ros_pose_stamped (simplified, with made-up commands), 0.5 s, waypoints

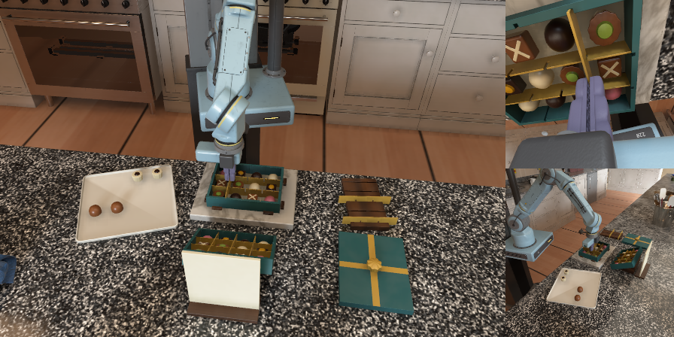R 584 -46 68, -1 0 -100, -27 -96 0, 1. Base. Camera 1369 -103 761, -75 11 -65, 14 99 0
pose: {position: {x: 0.5844, y: -0.0457, z: 0.0677}, orientation: {x: 0.991, y: -0.134, z: -0.005, w: 0.001}}
gripper: {position: 0.0011}
base: {forward: 0.0000, left: 0.0000, turn_left: 0.000}

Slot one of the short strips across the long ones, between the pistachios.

pose: {position: {x: 0.5845, y: -0.0458, z: 0.0591}, orientation: {x: 0.991, y: -0.134, z: -0.005, w: 0.001}}
gripper: {position: 0.0000}
base: {forward: 0.0000, left: -0.0002, turn_left: 0.000}
